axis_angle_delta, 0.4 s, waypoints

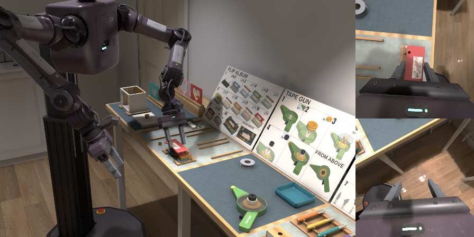R 372 -433 145, 47 17 -87, 35 -94 0, 71. L 441 -38 64, 33 -32 -89, -71 -71 -1, 49. Camera 899 -1435 771, -29 88 -38, 95 31 0

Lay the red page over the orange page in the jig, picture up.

right position: 0.0 0.0 0.0
left position: 0.8 1.0 -0.5; gripper: 4.7
